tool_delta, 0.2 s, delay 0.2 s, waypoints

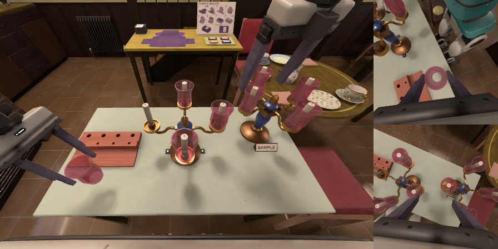R 200 200 317, -5 99 14, 96 1 27, 108. L -295 362 151, 36 93 -9, -25 0 -97, 69. Base. Head 0 50. Camera 552, 0 77 64, 100 0 0

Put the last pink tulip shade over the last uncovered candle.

R497538490499500500520 L534472467500500500496 B500500500
